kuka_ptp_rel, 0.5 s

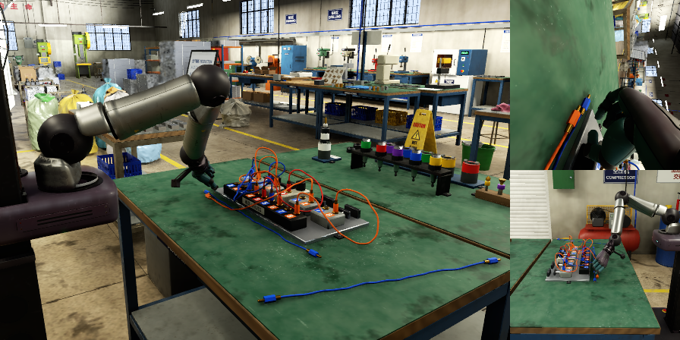R joints 18 71 52 105 11 -22 -128, 571 269 36, 67 -1 -74, 1 100 -1, 9, tips 17 30 106, 18 64 107, 6 43 74, -10 40 66, -22 40 60. Torso joints 723. Base. Camera -91 -1014 510, 53 80 -27, 84 -55 0

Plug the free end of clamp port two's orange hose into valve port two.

PTP_REL {A1 0.19, A2 0.05, A3 -0.02, A4 -0.03, A5 -0.24, A6 0.14, A7 0.08}
